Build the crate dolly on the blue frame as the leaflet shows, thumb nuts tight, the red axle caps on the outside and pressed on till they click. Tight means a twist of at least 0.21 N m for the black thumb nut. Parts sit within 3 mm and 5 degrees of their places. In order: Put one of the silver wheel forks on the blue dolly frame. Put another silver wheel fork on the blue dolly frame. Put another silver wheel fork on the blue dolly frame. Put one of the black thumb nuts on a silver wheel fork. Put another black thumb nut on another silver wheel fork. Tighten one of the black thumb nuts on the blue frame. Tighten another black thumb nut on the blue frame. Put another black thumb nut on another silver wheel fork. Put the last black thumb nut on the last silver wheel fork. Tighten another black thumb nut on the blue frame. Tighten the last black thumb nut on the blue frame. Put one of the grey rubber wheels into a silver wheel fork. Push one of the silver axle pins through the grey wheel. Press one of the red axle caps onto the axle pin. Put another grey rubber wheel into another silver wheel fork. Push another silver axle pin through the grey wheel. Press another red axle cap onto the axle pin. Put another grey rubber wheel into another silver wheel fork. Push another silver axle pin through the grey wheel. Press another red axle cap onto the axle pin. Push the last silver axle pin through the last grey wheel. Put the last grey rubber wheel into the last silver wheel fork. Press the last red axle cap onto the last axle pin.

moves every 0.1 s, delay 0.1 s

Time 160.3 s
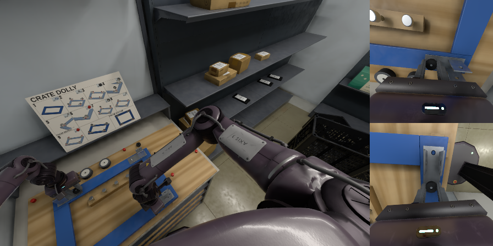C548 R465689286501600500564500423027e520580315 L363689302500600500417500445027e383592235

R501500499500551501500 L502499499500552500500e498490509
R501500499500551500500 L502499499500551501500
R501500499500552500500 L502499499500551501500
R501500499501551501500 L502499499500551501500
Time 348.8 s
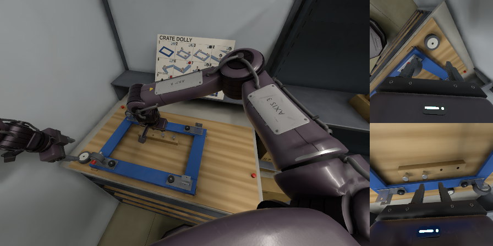C548 R467637360504590544403494522035e532544323 L381631327504594533456472585076e371555227

R508509501504503494500 L490507510482518510500e524487558
R503504499 L492513508483517508500e530486557
L494519506486515507500e533491552
L496527504490511505500e529503540
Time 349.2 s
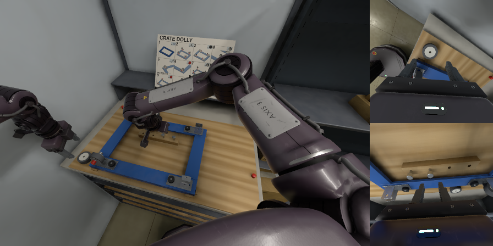C548 R470640361513587548403500525035e527545321 L376636331496600507485492599076e381549251

Re497500499 L498529501494507503500
L500525498497503501500
L501516498
L501507498
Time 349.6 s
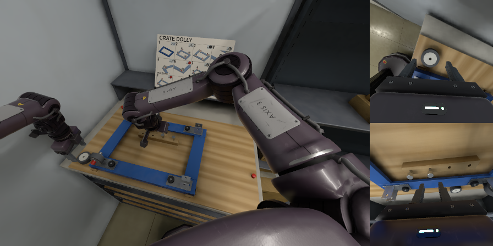C548 R470640360513587548403500525035e526545321 L375648332494600499494501600076e389552262

hold
R502499500
hold
hold
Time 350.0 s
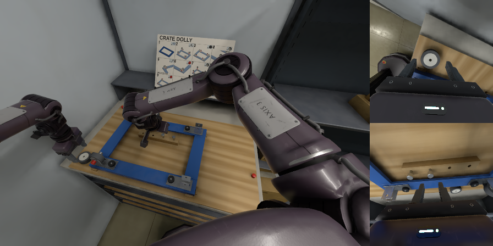C548 R470640361512587548403500525035e526545321 L375649332493600499494500600076e389553263

hold
R502499500
hold
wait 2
R502507499 L502506498
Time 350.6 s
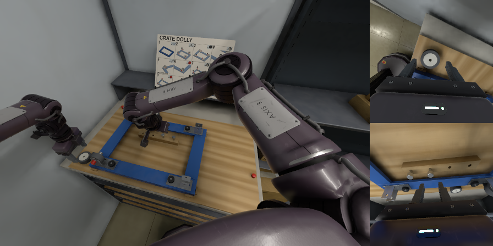C548 R470640361513587548403500525035e527545321 L374649332493600499494500600076e389553263

R502513498 L502512497
R501515498 L502514497
R501513498 L502513498
R501511498 L502512498
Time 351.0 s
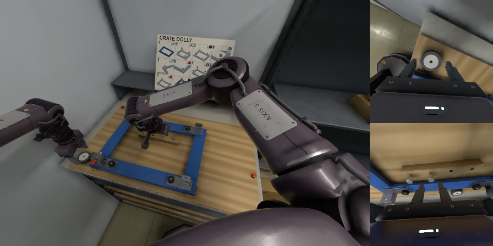C548 R470645361513587548403500525035e526548321 L375654331494600499494500600076e389555263

R502510499 L502511498500500501500
L501509498
R502501499 L501508498
L501504498
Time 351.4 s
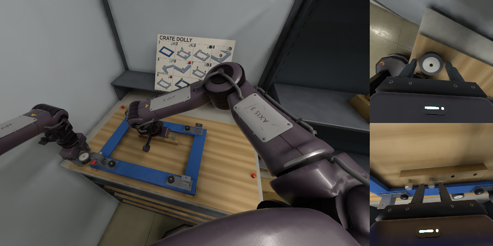C548 R470649361513587548403500525035e525551321 L375659331493600499494500600076e390558264

L501500499
R501499499
hold
hold
hold
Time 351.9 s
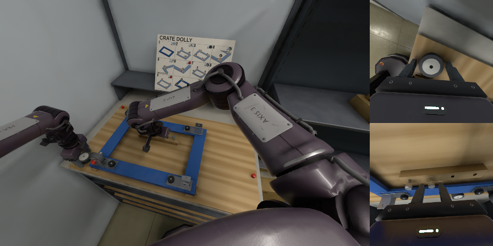C548 R470649361513587548403500525035e525551321 L375660331493600499494500600076e390559264

L502499498
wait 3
R502499499501500500464 L501498498500500500460
L501498498500500500460
L502499499500500500460
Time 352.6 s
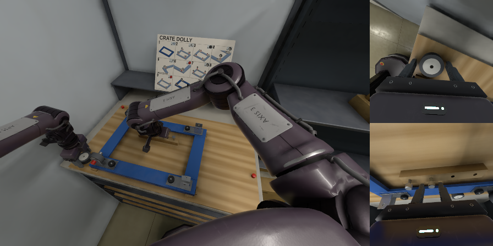C548 R470649360513586549403500525035e525551321 L375660331493600499494500600076e390559264

L502499499
R501500500 L501499498500500500460
L501499498500500500490
L501499499500500500490
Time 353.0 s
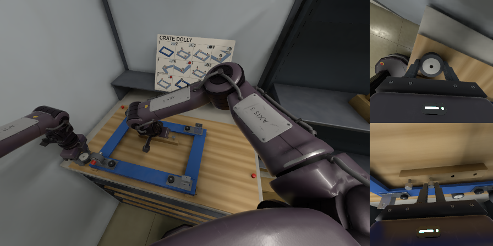C548 R470649361513586549403500525016e525551321 L375660331493600499494500600058e390559264

L502499499500500500490
R501495499 L502494499
R501488499 L502486499
R502478499 L501477498502500501500
R502468499 L501469496506500502500
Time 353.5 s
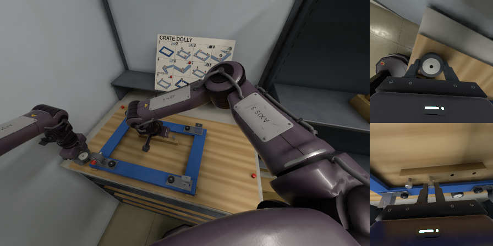C548 R470647360513586549403500525016e525549321 L375658331493600499494500600058e390558263

R504463498501498503500e513478501 L499468492509501503500
R508464498503496507500e527475503 L498471488513501504500
R512471499504494510500e541481505 L498476485515501505500
R515480499505492512500 L498480484516501505500
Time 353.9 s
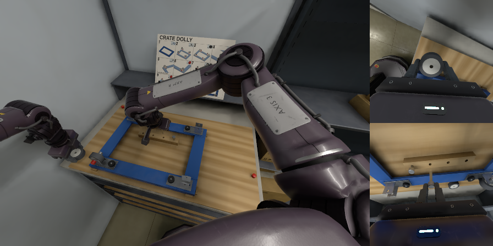C548 R472632360507586551403495522016e533539321 L374645328489598513495486599058e380550249

R516486499505492513500 L498482485516501504500
R514489498504493511500 L497483484516501504500
R510492498503495509500 L496483483516502505500
R506494498503496507500 L496484482516502505500
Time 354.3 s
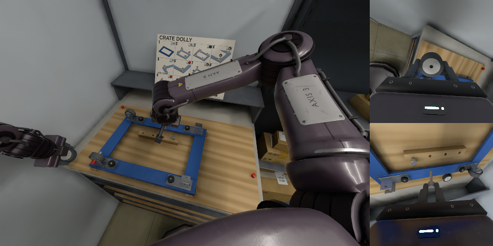C548 R477625360486581557403476510016e554535323 L372637322482591537498463593058e371550226

R504496499502497504500 L496484483516501505500
R502498500501499502500 L496483483516501505500
L497484483516501505500
L497484484516501505500
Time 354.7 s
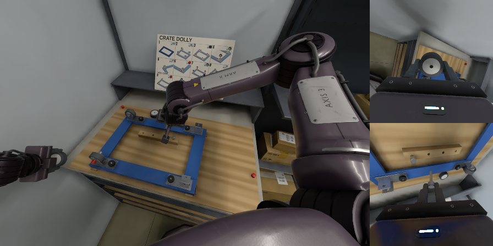C548 R479623360478578558405469505016e562536322 L370630314476578558504441581058e370555203

R502500499 L497485486515501504500
L498487487514501504500
L500490491512501504500
L500494495508501503500
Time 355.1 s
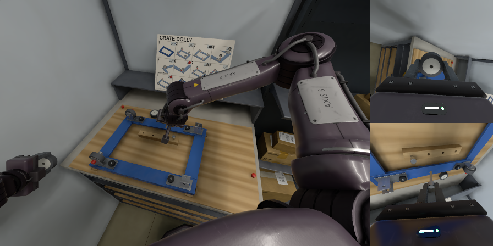C548 R479624360478578558405469505016e562536323 L368624308473561574509425566058e376559184

L500497497505501502500
hold
L501499499501500500500
hold
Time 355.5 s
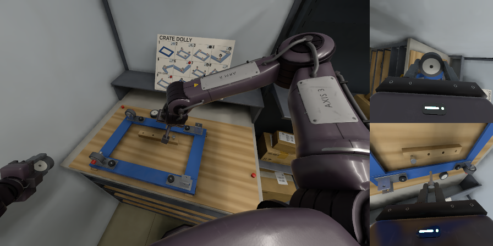C548 R479624360478578558405469505016e562536323 L368623307472554579513420559058e378559179

hold
B498497500
B493489500
B485477500
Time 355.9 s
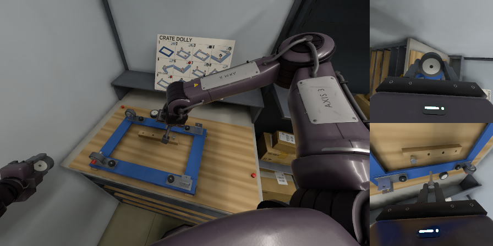C548 R479624360478578558405469505016e563536323 L368623307472554579512420559058e378559179

B478465499
B473456499
B469451499
B468450499
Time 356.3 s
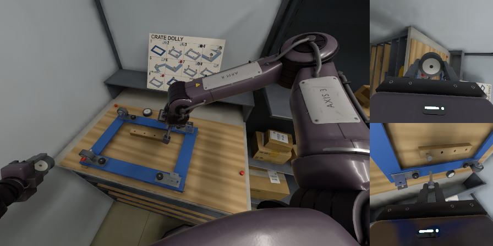C548 R480623360478578558405469505016e565536322 L369623307472554580512420559058e379559179

L498501500 B469452500
B473457500
B477465500
B484475499
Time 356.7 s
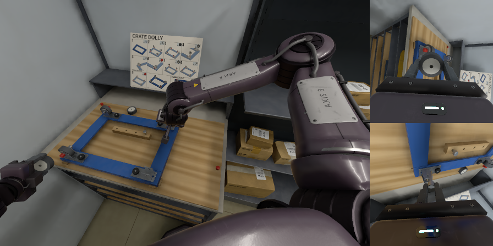C548 R478624361478578558405469505016e561536323 L367622307472554579513420559058e376559180

B492486500
hold
hold
hold
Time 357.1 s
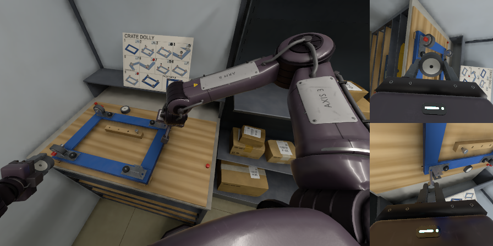C548 R478624361477578558405469505016e560536323 L367622307472554579513420559058e375559180

hold
hold
hold
hold
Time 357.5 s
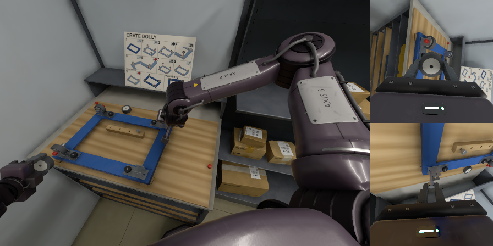C548 R479624360478578558405469505016e563536323 L368623307472554579512420559058e378559179

hold
hold
hold
R501499497496499502500 L506498499503499495500
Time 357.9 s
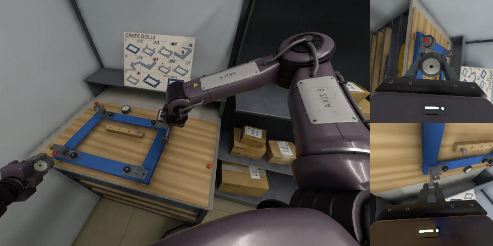C548 R479624360478578558405469505016e562536323 L368623307472554579512420559058e378559179

R500500496491497503500 L513499500507497489500
R497503492486495504500 L526500501510496483500
R493505488482494506500 L538501501513496478500
R489507483478493507500 L547502502514496475500
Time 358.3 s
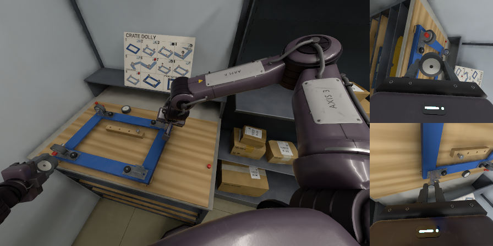C548 R478624359473584547406466505016e566537322 L373623308477551583497414551058e378559179

R487508480475492507500 L553503502513496473500e490496517
R485509479474492507500 L555503502512497471500e489498525
R486509478474492507500 L555503503512498471500e488504530
R486509477474492506500 L555502503511498472500e488509536
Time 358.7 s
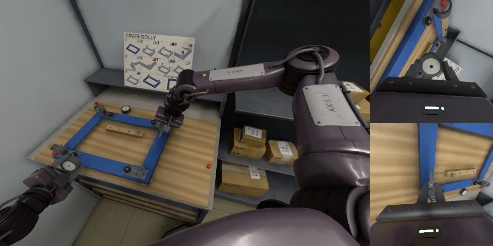C548 R472628351460591511409459509016e568542323 L395625309491540591458415533058e375559184

R486509477474492506500 L556502502509499471500e491516539
R485508477474492506500 L555502502508500471500e494523538
R486508477475492505500 L556503502508501470500e497529539
R487508479476492504500 L556503502507502470500
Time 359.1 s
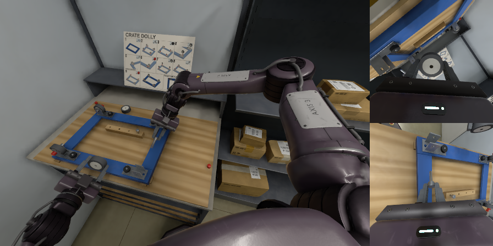C548 R465632341453583470412456515016e561550325 L419626310504528596424438521058e371564200

R488508480477492504500 L554503502506503470500
R489507482478493503500 L549503502505504470500
R491506484480493503500 L541504501503504473500
R493505487483494503500 L528504500502504479500
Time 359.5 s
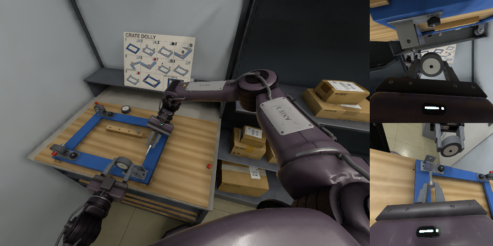C548 R459636333455564438412457520016e546558326 L442628311518514597405478521058e373580215

R496505491486495502500 L515504499501503486500
R499505494490497501500 L506503499501502493500
R500505496494498501500
hold
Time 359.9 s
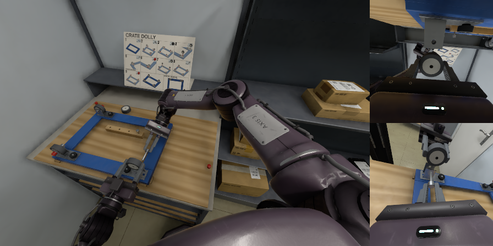C548 R456639329458548423412459523016e532564323 L450630311525507597403500525058e376586219

hold
hold
hold
hold
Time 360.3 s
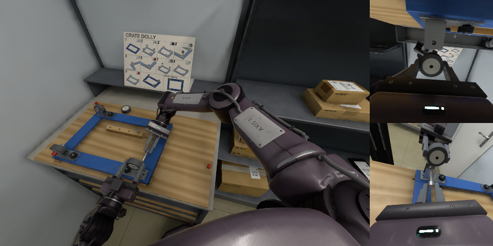C548 R456640329459546421412459523016e531565323 L450630311525507597403500525058e376586220

hold
hold
L501499500
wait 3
L501502499e500499505
L501503499
L502504499
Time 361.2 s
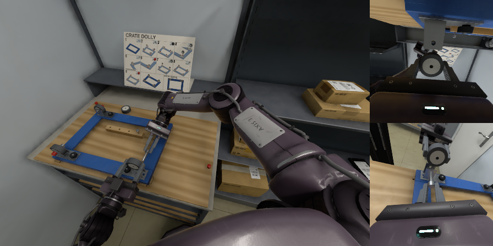C548 R456640329459546421412459523016e531565323 L450630311525507597403500525058e376586220

L502504499
L501502499
L501501499
L501501499
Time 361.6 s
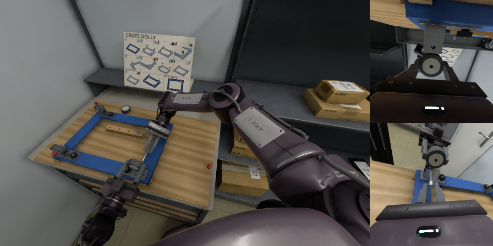C548 R456640329459546421412459523016e531565323 L450632311525507597403500525058e376587221

hold
hold
L502500499
L502501499
L501502499
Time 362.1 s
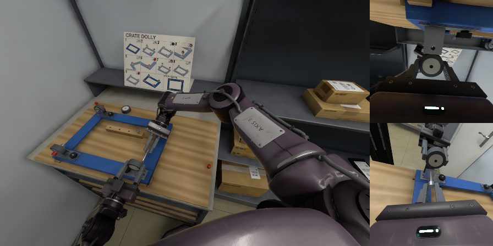C548 R456640329459546421412459523016e531565323 L450633311525507597403500525058e377587221

L501503500
L501503500
L501502499
hold
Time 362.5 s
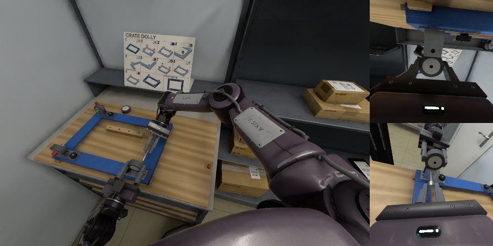C548 R456640329459546421412459523016e531565323 L450634312525507597403500525058e377588221

hold
hold
L501504499
L501509499
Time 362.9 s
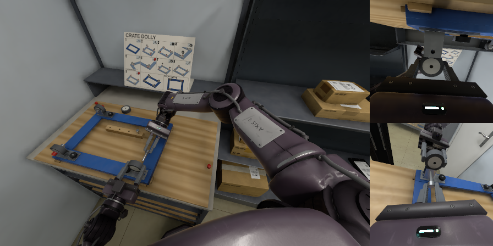C548 R456640329459546421412459523016e531565323 L450635311525507597403500525058e377588221

L502510499
L502509499
L501508500
L501508499
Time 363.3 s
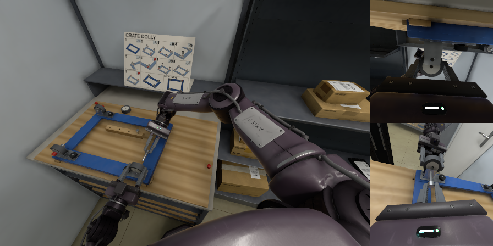C548 R456640329459546421412459523016e531565323 L450639311525507597403500525058e378590222

L501507499
L501506499
L501506500
L501505499
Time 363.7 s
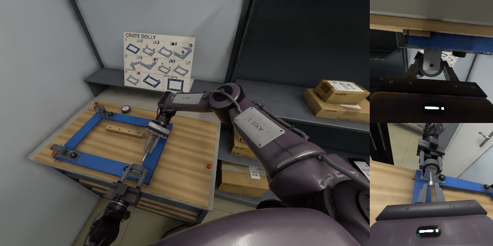C548 R456640329459546421412459523016e531565323 L450643311525507597403500525058e380592223

L501502499
hold
hold
R498506496
R495512494
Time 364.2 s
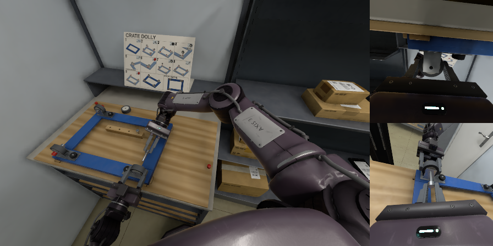C548 R456640329459546421412459523016e531565323 L450644311525507597403500525058e380593223

R495511494
R497507495
R499504494
R500500495
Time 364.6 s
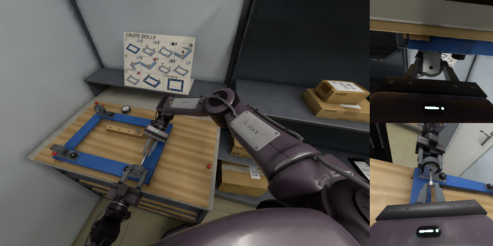C548 R454645327459546421412459523016e528569321 L450644311525507597403500525058e380593223

R501499497
R501499498
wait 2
R502499498
R501498497
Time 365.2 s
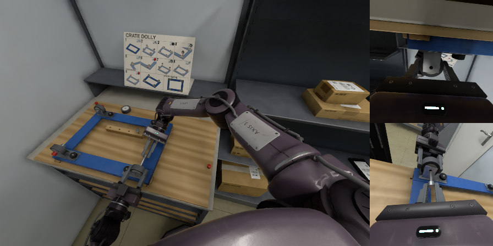C548 R453645326459546421412459523016e528569321 L450644311525507597403500525058e380593223

R501498496
R501499496
R501499496
R501499496
